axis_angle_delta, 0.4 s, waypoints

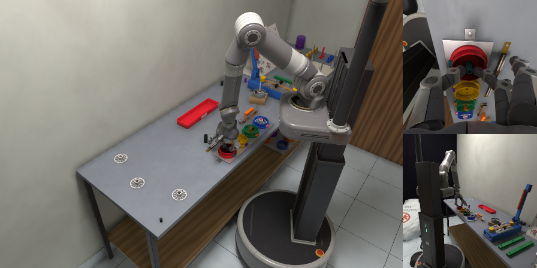R 394 14 855, -1 -19 -98, 87 -48 8, 16, tips 0 -21 176, 30 95 176, 0 18 178, -30 95 176. Base. Camera 299 1282 1949, 14 -77 -62, -98 -18 0

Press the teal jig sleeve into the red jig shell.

position: 0.0 0.0 0.6; gripper: 1.9; thumb: 0.0 -0.1 0.0; index: 0.0 2.4 -1.5; middle: 0.0 0.2 0.0; ring: 0.0 2.4 -1.5
base: 0.0 0.0 0.0
